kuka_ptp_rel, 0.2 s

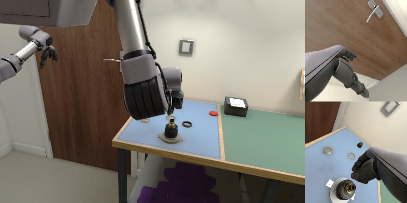R joints -32 22 120 9 -50 15, 315 -350 122, 0 0 -100, 100 0 0, 5, tips 15 36 124, 21 55 125, 5 58 126, -12 41 59, -27 39 54. L joints -13 8 128 -11 -68 2, 418 353 251, 17 30 -94, -98 -2 -18, 96, tips 15 12 123, 26 -105 124, 5 -106 125, -16 -106 122, -40 -102 103. Torso joints 699. Base. Camera -544 -470 544, 89 21 -40, 25 -97 5

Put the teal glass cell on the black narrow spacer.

R: PTP_REL {A1 -5.66, A2 6.32, A3 2.15, A4 0.22, A5 3.79, A6 5.91}
R: GRIP(0.0)
L: PTP_REL {A1 -0.07, A2 -0.08, A3 0.04, A4 -0.04, A5 0.02, A6 -0.04}
